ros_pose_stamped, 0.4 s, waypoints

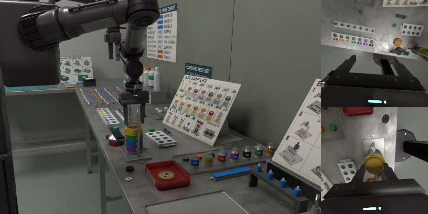R 395 -117 140, 0 0 -100, -100 8 0, 54. L 435 271 366, 0 0 -100, 0 -100 0, 110. Base. Camera 22 -1150 454, 42 88 -23, 90 -43 1
right_pose: {position: {x: 0.3954, y: -0.1175, z: 0.1402}, orientation: {x: -0.678, y: 0.735, z: 0.000, w: 0.001}}
right_gripper: {position: 0.0544}
left_pose: {position: {x: 0.4347, y: 0.2710, z: 0.3658}, orientation: {x: 1.000, y: 0.000, z: -0.001, w: 0.001}}
left_gripper: {position: 0.1100}
base: {forward: 0.0000, left: 0.0000, turn_left: 0.000}

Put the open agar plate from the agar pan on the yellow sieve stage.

right_pose: {position: {x: 0.3952, y: -0.1174, z: 0.1295}, orientation: {x: -0.678, y: 0.735, z: 0.000, w: 0.001}}
right_gripper: {position: 0.0518}
left_pose: {position: {x: 0.4346, y: 0.2712, z: 0.3658}, orientation: {x: 1.000, y: 0.000, z: -0.001, w: 0.001}}
base: {forward: -0.0002, left: 0.0001, turn_left: 0.000}
